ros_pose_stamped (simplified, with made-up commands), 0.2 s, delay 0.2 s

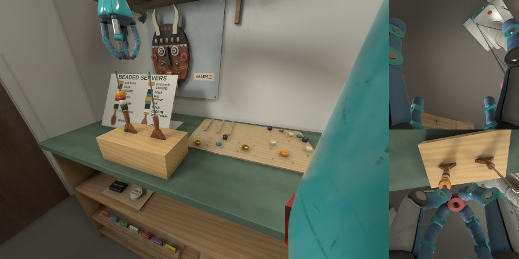R 577 -263 1133, -1 -1 -100, -83 56 1, 18, tips 0 -13 123, 16 0 123, 0 18 123, -15 0 123. L 455 161 1274, 0 0 -100, 0 -100 0, 126, tips 0 73 123, 73 0 123, 0 -73 123, -73 0 123. Base. Head -49 26. Camera 138 -69 1102, 59 -68 -44, -75 -66 0
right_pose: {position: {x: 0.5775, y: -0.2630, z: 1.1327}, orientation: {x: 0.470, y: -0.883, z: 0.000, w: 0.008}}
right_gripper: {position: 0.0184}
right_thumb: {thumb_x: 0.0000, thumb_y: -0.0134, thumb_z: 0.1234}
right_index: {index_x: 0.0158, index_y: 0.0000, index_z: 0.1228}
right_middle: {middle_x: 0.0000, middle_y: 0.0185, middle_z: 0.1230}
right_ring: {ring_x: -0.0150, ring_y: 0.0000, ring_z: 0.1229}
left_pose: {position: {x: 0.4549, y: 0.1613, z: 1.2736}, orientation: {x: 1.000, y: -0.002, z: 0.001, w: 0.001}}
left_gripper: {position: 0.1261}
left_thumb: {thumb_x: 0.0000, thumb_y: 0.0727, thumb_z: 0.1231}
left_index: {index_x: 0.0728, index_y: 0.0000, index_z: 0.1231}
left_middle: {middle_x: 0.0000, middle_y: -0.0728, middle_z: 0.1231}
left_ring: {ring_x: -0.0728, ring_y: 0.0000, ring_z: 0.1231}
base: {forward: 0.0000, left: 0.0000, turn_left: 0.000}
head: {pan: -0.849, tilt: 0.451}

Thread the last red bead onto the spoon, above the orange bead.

right_pose: {position: {x: 0.5914, y: -0.2303, z: 1.1337}, orientation: {x: 0.480, y: -0.877, z: 0.003, w: 0.005}}
right_gripper: {position: 0.0036}
right_thumb: {thumb_x: 0.0000, thumb_y: -0.0082, thumb_z: 0.1211}
right_index: {index_x: 0.0069, index_y: 0.0020, index_z: 0.1190}
right_middle: {middle_x: 0.0010, middle_y: 0.0086, middle_z: 0.1193}
right_ring: {ring_x: -0.0070, ring_y: 0.0020, ring_z: 0.1191}
left_pose: {position: {x: 0.4545, y: 0.1609, z: 1.2738}, orientation: {x: 1.000, y: -0.002, z: 0.001, w: 0.001}}
base: {forward: -0.0001, left: 0.0000, turn_left: 0.000}
